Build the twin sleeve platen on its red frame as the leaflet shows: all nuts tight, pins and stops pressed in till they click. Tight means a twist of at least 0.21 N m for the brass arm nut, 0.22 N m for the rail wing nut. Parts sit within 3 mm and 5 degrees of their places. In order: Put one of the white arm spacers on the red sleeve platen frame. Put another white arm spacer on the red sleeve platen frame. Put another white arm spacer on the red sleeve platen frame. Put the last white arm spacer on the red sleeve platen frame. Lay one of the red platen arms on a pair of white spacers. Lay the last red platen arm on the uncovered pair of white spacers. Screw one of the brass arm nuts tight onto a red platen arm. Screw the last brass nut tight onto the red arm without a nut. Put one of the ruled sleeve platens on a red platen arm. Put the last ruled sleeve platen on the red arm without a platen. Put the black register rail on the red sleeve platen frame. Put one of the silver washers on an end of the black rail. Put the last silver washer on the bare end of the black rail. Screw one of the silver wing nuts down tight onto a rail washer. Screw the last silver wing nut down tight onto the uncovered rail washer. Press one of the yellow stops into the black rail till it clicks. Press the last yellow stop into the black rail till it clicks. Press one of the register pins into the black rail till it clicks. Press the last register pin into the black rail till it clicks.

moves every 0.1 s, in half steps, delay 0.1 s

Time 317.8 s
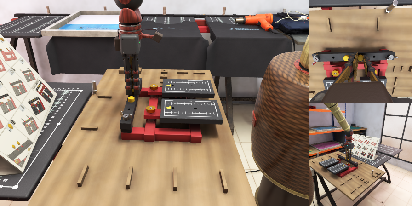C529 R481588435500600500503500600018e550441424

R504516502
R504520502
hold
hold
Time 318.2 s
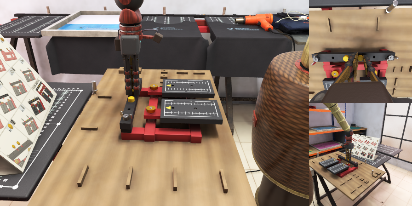C529 R481589435500600500503500600018e550442424

R504512500
R504504500
R504498500
R506494501
R506492501
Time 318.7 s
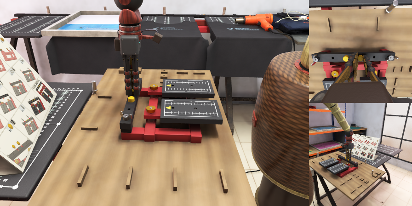C529 R481589435500600500503500600018e550441424

hold
hold
R503494501
R503496501500500500511
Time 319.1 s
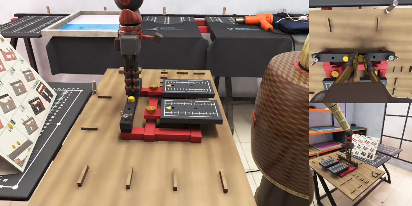C529 R481589435500600500503500600018e550441424

R503498501
hold
hold
hold
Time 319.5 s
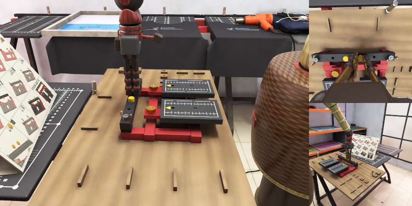C529 R481589435500600500503500600022e550441424

hold
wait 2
R504496502
R504494502
R503480501
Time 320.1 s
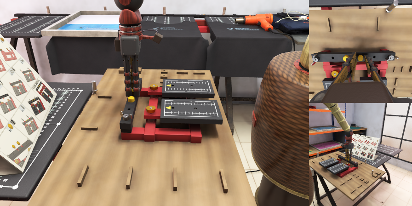C529 R481589435500600500503500600029e550441424

R498462504500500500503
R477454519
R453458537
R428474555
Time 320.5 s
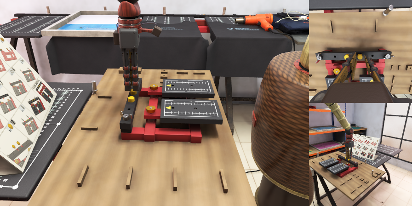C529 R478582437500600500503500600029e551439425

R415488564
R411498568
R410496567
R412496567
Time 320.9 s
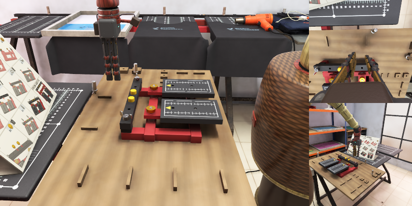C529 R460580450501600500503500600032e540449432

R416498562
R433510552
R453522534
R477530517
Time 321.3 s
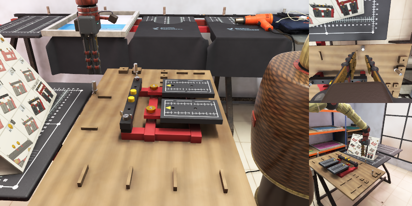C529 R443582462501600500503500600032e531462438

R494528506
R504516500
R504502500
hold
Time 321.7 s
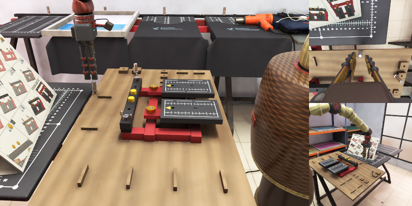C529 R441587463500600500503500600032e529464439

hold
hold
R502506499
R502518499
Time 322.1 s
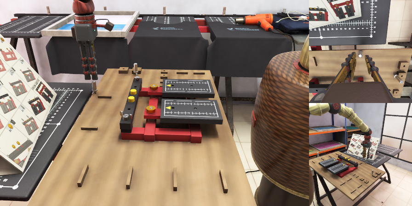C529 R441587463500600500503500600032e529465439

R502530499
R502534499
R504536500
R504534500498500501475
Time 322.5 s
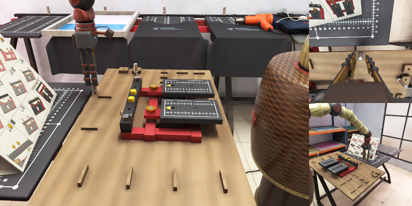C529 R441595463500600500503500600032e527469439

R503526501
R503518501
R503508501
hold
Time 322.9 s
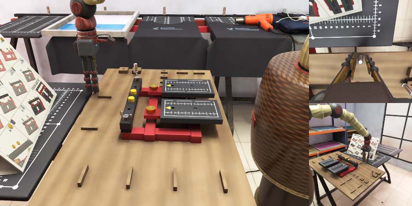C529 R441600463500600500503500600027e526472440

hold
hold
hold
hold
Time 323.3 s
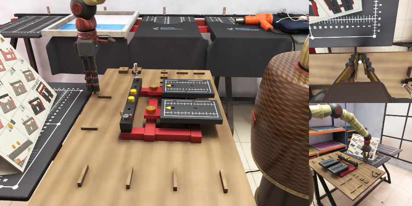C529 R441600463500600500503500600014e526472440

hold
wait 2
R503494501
hold
hold
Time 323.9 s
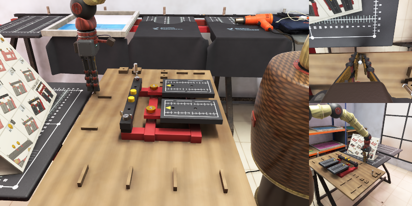C529 R441600463500600500503500600014e526472440

R502496499
hold
R502492499
R503478501
R503458501
R503430501
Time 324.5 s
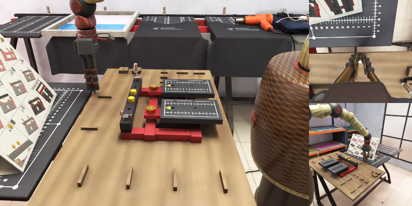C529 R441596463499600500503500600014e527469440

R507408496
R520404475
R539418449
R554446425
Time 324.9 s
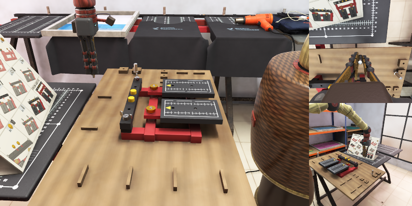C529 R445578458499600500503500600014e534456436

R561470414
R565490409
R567496408
R568496409
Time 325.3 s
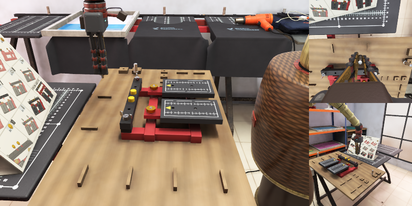C529 R458575439499600500503500600014e543444426

R568494409
R569496411
R566498413
R558500423
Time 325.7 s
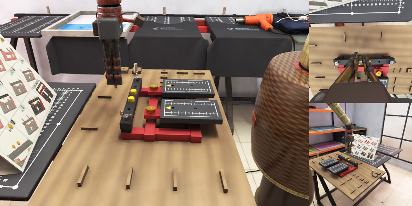C529 R472575420499600500503500600014e552437416

R548502437
R534508457
R520510475
R511506491
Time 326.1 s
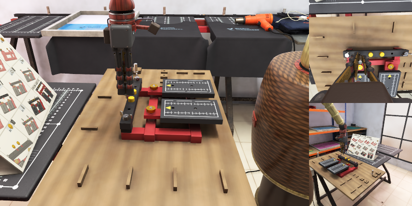C529 R479577410500600500503500600014e555435412

R504500500
hold
hold
hold
R503506501
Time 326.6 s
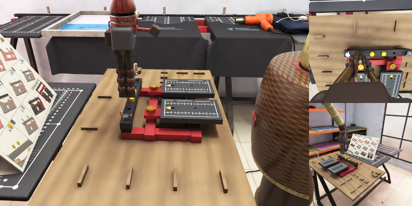C529 R480578410500600500503500600014e555435412

R504518500
R506524501
R501520502
R501514502
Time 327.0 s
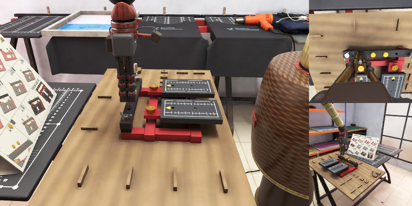C529 R480582410500600500503500600014e553437412

R504510502
R504508502
R503506501
hold
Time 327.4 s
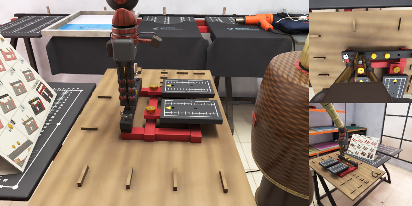C529 R480585410500600500503500600014e552439412

hold
hold
R503506501
R503512501
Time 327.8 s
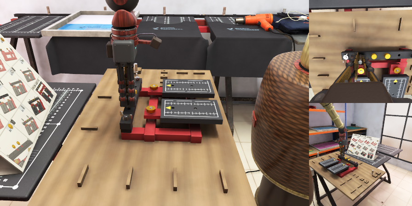C529 R480586410499600500503500600014e551439412

R503516501
R504516500
R504516500
R504518500
